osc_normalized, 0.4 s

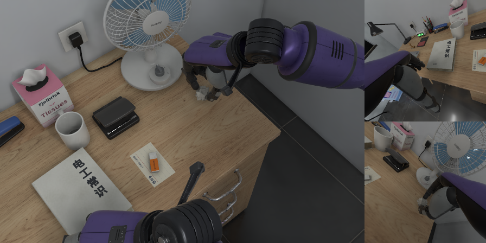R 632 -546 781, 0 0 -100, 82 -58 0, 15, tips 26 55 216, 26 117 218, 11 77 112, -18 72 100, -38 72 90. L 763 -35 838, 0 0 -100, -100 0 0, 168, tips 26 18 216, 37 -182 218, 7 -183 219, -22 -184 213, -49 -181 180. Camera 582 165 1744, 9 -52 -85, -99 -13 -3

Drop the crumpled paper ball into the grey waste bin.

[-0.307, -0.327, 0.141, -0.006, -0.022, -0.131, 1.00, 0.002, 0.008, 0.002, 0.002, -0.007, 0.003, 0.000, 0.009, -0.008, 0.003, 0.018, -0.013, -0.005, 0.008, -0.007, 0.000, 0.000, 0.000, 0.000, 0.000, 0.000, -1.00, 0.000, 0.000, 0.000, 0.000, 0.000, 0.000, 0.000, 0.000, 0.000, 0.000, 0.000, 0.000, 0.000, 0.000, 0.000]
